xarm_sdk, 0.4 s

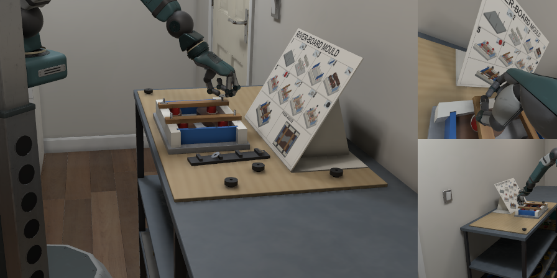R 199 -630 956, 10 -2 -99, 6 -100 3, 7, tips 18 30 107, 18 61 109, 6 45 64. Base. Camera -1198 -1437 1405, 80 49 -34, 52 -85 2
arm.set_servo_cartesian([198.6, -630.3, 956.2, 178.3, -5.8, 3.4])
arm.set_gripper_position(66)
arm.move_thumb(17.8, 30.4, 107.0)
arm.move_index(18.1, 60.9, 108.6)
arm.move_middle(6.4, 45.0, 64.5)
base.move(0.0, 0.0, 0.0)

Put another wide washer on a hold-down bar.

arm.set_servo_cartesian([198.8, -630.4, 944.7, 178.4, -5.8, 3.4])
arm.set_gripper_position(0)
arm.move_thumb(17.4, 32.6, 105.2)
arm.move_index(19.0, 56.0, 105.9)
arm.move_middle(6.4, 45.0, 64.4)
base.move(-0.1, 0.0, 0.0)
